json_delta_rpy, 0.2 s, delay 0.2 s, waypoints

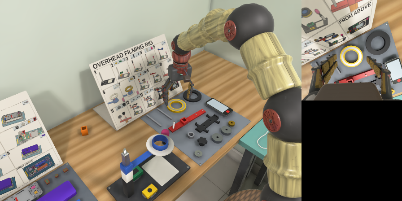R 625 -264 48, 0 1 -100, -42 -91 0, 102. Base. Camera 32 440 795, 57 -52 -64, -67 -74 0

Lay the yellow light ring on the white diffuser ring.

{"arm": {"position": {"x": 0.0, "y": 1.0, "z": -1.5}, "rotation": {"roll": -0.2, "pitch": -0.3, "yaw": 0.0}}, "base": {"forward": -0.6, "left": 0.1, "turn_left": 0.0}}
